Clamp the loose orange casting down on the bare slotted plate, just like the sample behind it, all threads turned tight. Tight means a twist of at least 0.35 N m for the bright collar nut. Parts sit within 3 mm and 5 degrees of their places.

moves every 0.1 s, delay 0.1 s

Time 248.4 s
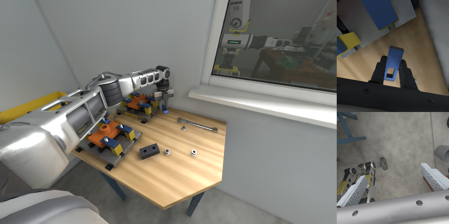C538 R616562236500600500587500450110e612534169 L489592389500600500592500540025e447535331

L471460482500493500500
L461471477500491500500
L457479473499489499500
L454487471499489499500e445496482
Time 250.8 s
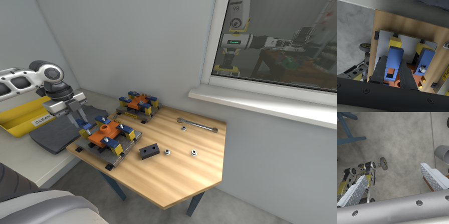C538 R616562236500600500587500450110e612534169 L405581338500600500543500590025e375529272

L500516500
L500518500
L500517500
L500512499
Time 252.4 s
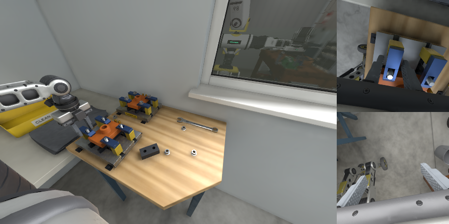C538 R616562236500600500587500450110e612534169 L405591338500600500543500590037e375529272

L509472499500502500500
L523469497500505500500
L537473495500508500489
L546483493500510500500
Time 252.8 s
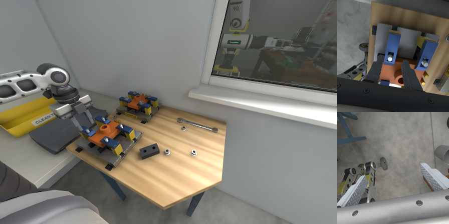C538 R616562236500600500586500450110e612534169 L415579336500600501549500587026e376529275

L550494492499510500500
L552503492499511500500
L552508492500511500500
L552510492500511499500
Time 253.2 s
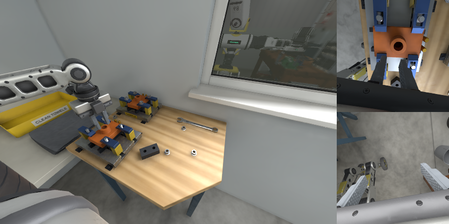C538 R616562236500600500587500450110e612534169 L437579333499600500562500578026e381529288

L551511492500511499500
L551513493500510499500
L550514493500510500500e528504539
L550514492500511500500e532503538
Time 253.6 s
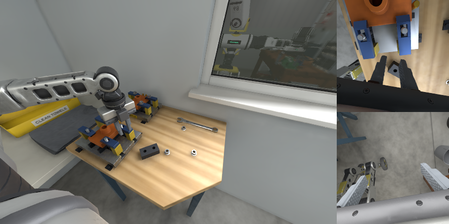C538 R616562236500600500587500450110e612534169 L459585329500600500574500567026e391532304

L550514492500511499500e537504536
L550516492500510499500
L549517493500510500500
L548520493500510500500
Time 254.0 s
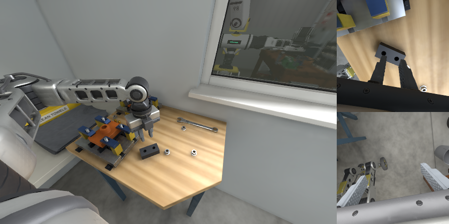C538 R616562236500600500587500450110e612534169 L480591326500600500584500555026e409534319

L545522493500510499500
L534523494500508499500
L522521497500505500500
L510513499
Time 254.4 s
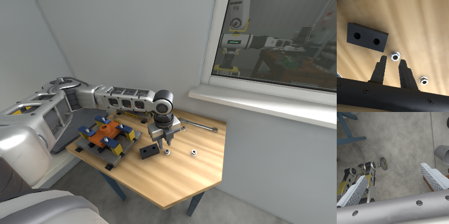C538 R616562236500600500587500450110e612534169 L495601324499600500589501545026e424540326

hold
L500500500
hold
L500501500
L499509500
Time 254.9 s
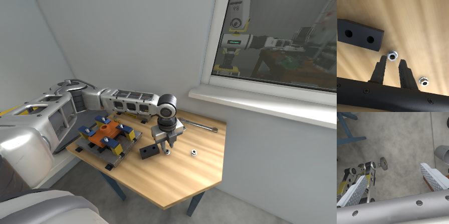C538 R616562236500600500587500450110e612534169 L496602324500600500589500545026e425540326

L499516500
L499518500
L500515499e500502500
L500508500
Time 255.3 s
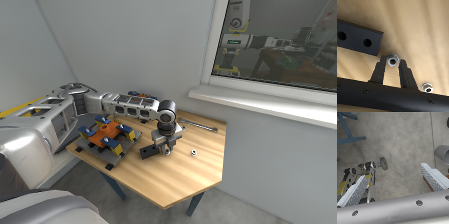C538 R616562236500600500586500450110e612534169 L496609323500600500589500545026e425543326

hold
L500500500
L500500500500500499473
hold
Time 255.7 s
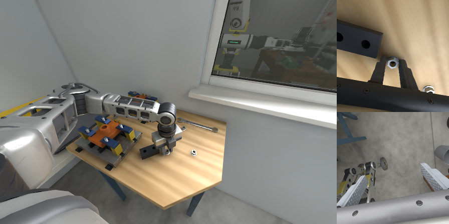C538 R616562236500600500587500450110e612534169 L496610323500600500589500545018e425543326

hold
hold
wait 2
L496485500500497500500
L490470500500494500500
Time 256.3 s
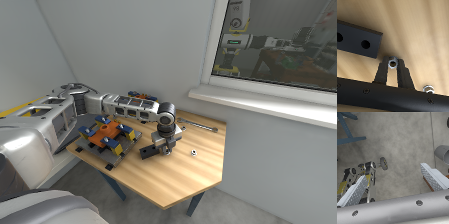C538 R616562236500600500586500450110e612534169 L495607323501600500589499546018e424542326

L480464500500488501500
L473466499500484501500
L469472499500482500500
L468477500499481500500
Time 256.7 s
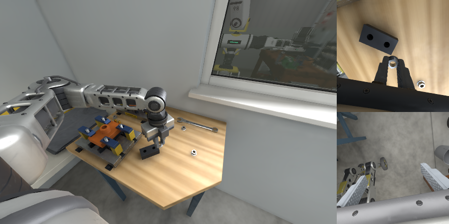C538 R616562236500600500587500450110e612534169 L485593323500600501577499564018e413536321

L468481500499481500500
L468484500500481501500
L468486500500481501500
L468487500500481500500
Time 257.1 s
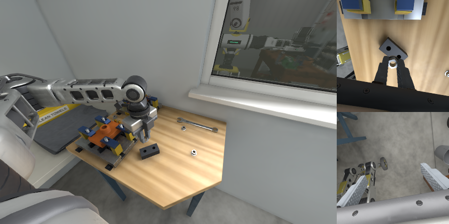C538 R616562236500600500587500450110e612534169 L471586323500600500555500583018e400532313

L468489499500481500500
L468490500500481500500
L468491500500481500500
L468491500500481501500
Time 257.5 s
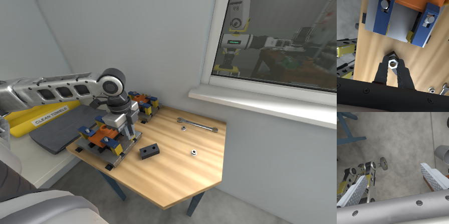C538 R616562236500600500587500450110e612534169 L457581323501600500529499596018e388530301

L468492500499481501500
L468493500499481500500
L468495500500481500500
L469496500500481500500
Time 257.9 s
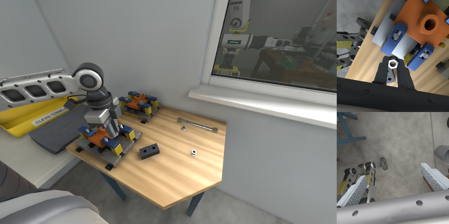C538 R616562236500600500587500450110e612534169 L443578323500600500501500600018e380529288

L472501500500484500500
L477505500500487501500e491502480
L487505500500492501500
hold
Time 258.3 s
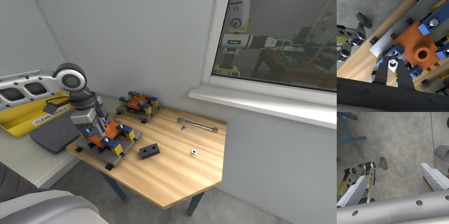C538 R616562236500600500587500450110e612534169 L434579323500600500481500598018e377529279

L500500500
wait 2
L503504500
L506509500
L505512500
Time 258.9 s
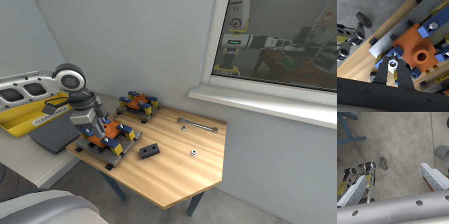C538 R616562236500600500587500450110e612534169 L434580323500600500481500598018e377529280

L502512500
L500509500
L500506500
L500503500
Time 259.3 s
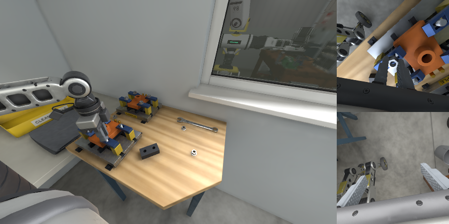C538 R616562236500600500587500450110e612534169 L435585323500600500481500598018e377529280

L500501500
hold
hold
L500501500500523500500
L500501500500545500500
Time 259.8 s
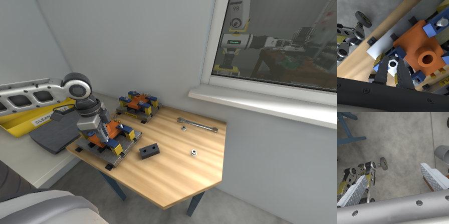C538 R616562236500600500587500450110e612534169 L435585323500600500494500600018e377529280

L500501500500554500500
L500500500500555500500
L500500500500555500500
L500500500500555500500e499502500
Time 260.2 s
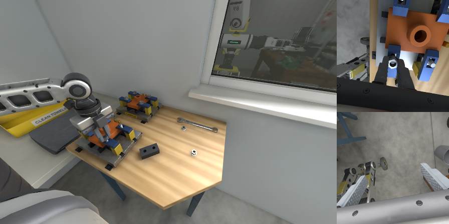C538 R616562236500600500587500450110e612534169 L435585323500600500568500574018e377528280

L500500500500555500500
L500500500500555500500
L499500499500555500500
L499500499500555500500
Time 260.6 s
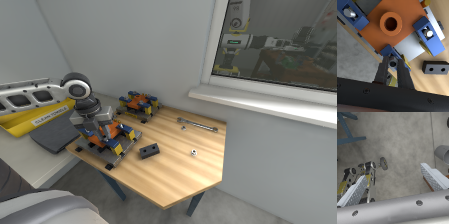C538 R616562236500600500586500450110e612534169 L435585323500600501600500501018e377528280

L500500500499554501500
Re499500500 L500500500499554501500e501503502
L500500500500555500500
L499500499500555500500
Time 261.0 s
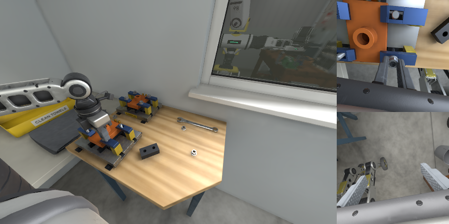C538 R616562236500600500587500450110e612534169 L435585323500600500570500428018e377529280

L500500499500555500500
L500500500500555501500
L500500500500555501500
L500500500500555500500e500502501
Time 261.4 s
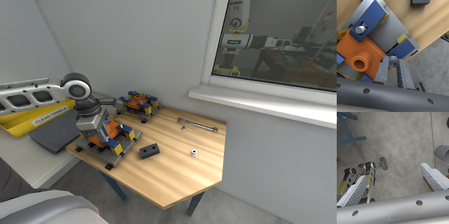C538 R616562236500600500587500450110e612534169 L435585323500600500495500400018e377528280

L500500499500555500500
L500500499500555500500
L500500500500555500500
L500500500499555500500
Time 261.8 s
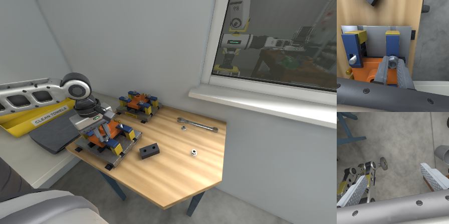C538 R616562236500600500586500450110e612534169 L435585323500600500424500435018e377528280

L500499500500555500500e500502501
L500499500500555500500
L500499500500555500500
L500500500500555500500
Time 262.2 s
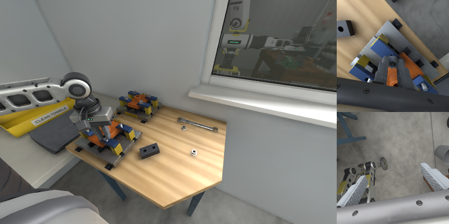C538 R616562236500600500587500450110e612534169 L435585323500600500401500511018e378528280

L500500500500555500500
L500500500500551500500
L500499500500532500500
L500499500500512500500
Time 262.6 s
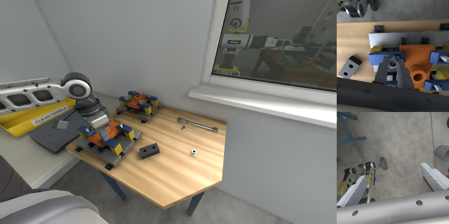C538 R616562236500600500587500450110e612534169 L435585323500600500429500571018e378528280

hold
hold
L500500500500493500516
Re499500500 L500499500500484500500e500504499
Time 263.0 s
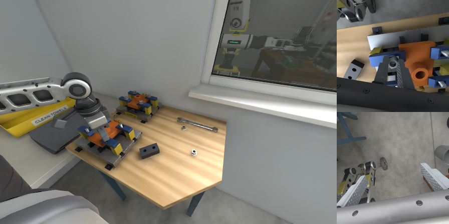C538 R616562236500600500587500450110e612534169 L435585323500600500428500569032e378528280

L500499500500468500500
L500500500500453500500
L500501500500446500500
L500500500500444500500
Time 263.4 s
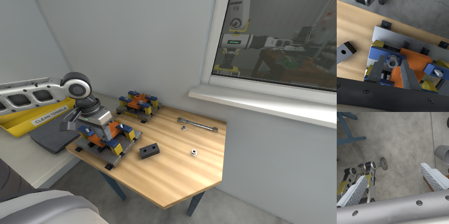C538 R616562236500600500587500450110e612534169 L435585323500600500401500515034e377528280

L500500500500444500500
L500500500500444500500
L500500500500444500500e499502501
L500500500500444500500
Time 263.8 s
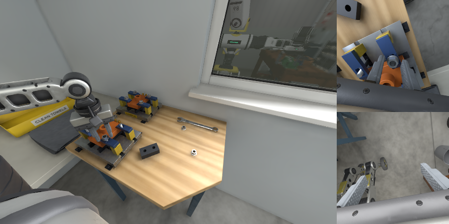C538 R616562236500600500586500450110e612534169 L435585323500600500422500437034e377528280

L500500500500444500500
L500500499500444500500
L500500500500444500500
L500500500500444500500
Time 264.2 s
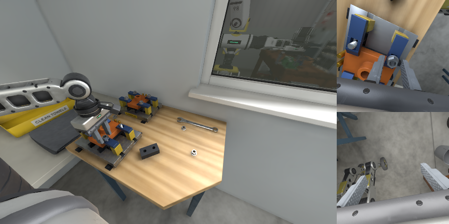C538 R616562236500600500587500450110e612534169 L435585323500600500495500400034e377528280

Re499500500 L500500500499444500500e500503501
L500500500500444500500
L500500501500444500500
L500500499500444500500
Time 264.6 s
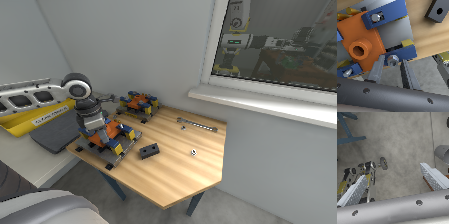C538 R616562236500600500586500450110e612534169 L435585323500600500570500429034e377529280

L500500500500444500500
L500500500500444500500
L500500500500444500500e499503501
L500500500500444500500
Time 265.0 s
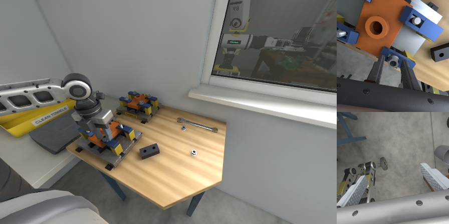C538 R616562236500600500587500450110e612534169 L435585323500600500600500504034e377529280

L500500500500444500500
L500500500500444500500
L500500500500444500500
L500500500500447500500
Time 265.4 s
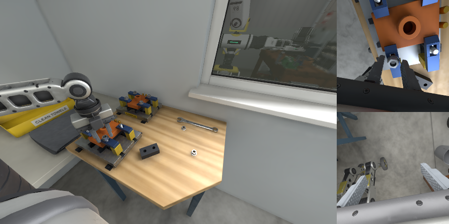C538 R616562236500600500586500450110e612534169 L435585323500600500564500577034e378528280

L500500500500462500500
L500500500500478500466
L500500500500489500500
L500500500501499500500
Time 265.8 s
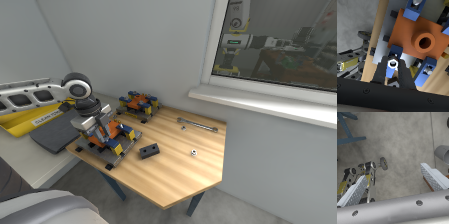C538 R616562236500600500587500450110e612534169 L435585323500600500529500596018e378528280

L500500500500521500500
L500500500500542500500e499503500
L500500500500552500500
L500500500500554500500
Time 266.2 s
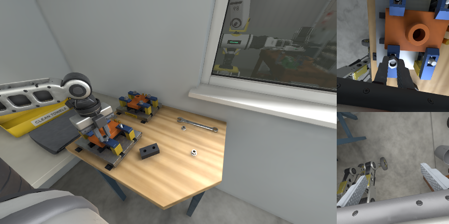C538 R616562236500600500587500450110e612534169 L435585323500600500572500570018e377528280

L500500500500554500500
L500500500500554500500
L500500500500555500500
Re499500500 L500499500499555500500e500503500
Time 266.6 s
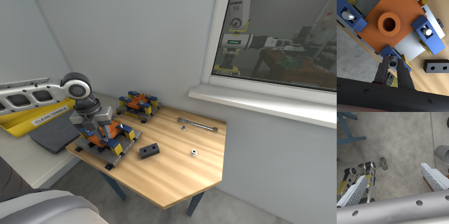C538 R616562236500600500587500450110e612534169 L435585323500600501600500496018e377528280

L500499499499554500500
L500500499500554500500
L500500499500554500500
L500499500500554500500
